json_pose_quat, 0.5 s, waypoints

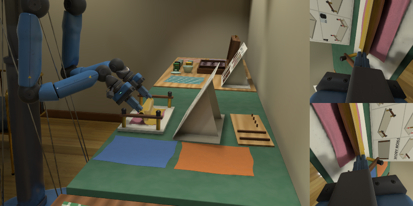R 485 -95 883, 74 0 -68, 68 0 74, 2. L 485 129 884, 74 0 -67, -67 0 -74, 2. Base. Camera 826 -1668 1338, -16 95 -26, 98 17 2
{"right": {"position": [0.485, -0.095, 0.883], "rotation": [0.286, 0.648, 0.646, 0.284], "gripper": 0.002}, "left": {"position": [0.485, 0.129, 0.884], "rotation": [0.286, -0.645, 0.648, -0.285], "gripper": 0.002}, "base": [0.000, 0.000, 0.000]}

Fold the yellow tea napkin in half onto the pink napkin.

{"right": {"position": [0.462, -0.096, 0.854], "rotation": [0.296, 0.643, 0.641, 0.296], "gripper": 0.000}, "left": {"position": [0.462, 0.128, 0.854], "rotation": [0.292, -0.643, 0.644, -0.294], "gripper": 0.000}}
